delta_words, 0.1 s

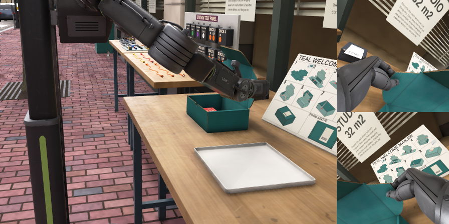R 307 255 1185, 6 21 98, 100 0 -6, 0, tips 13 33 105, 18 43 106, 3 44 104, -10 44 103, -23 45 92. L 228 254 1509, 47 21 -85, -87 0 -48, 0, tips 13 -33 104, 17 -44 104, 3 -43 106, -10 -44 102, -23 -44 92. Base. Camera 1236, 0 29 96, 100 -1 0

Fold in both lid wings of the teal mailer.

R left 12 up 1 away 1 cw 7t501518493i499489496m500498499r500498499l500500500 L left 10 near 5 ccw 8 open 1t502484494i500506497m501506497r500502499l500501500 B500500500
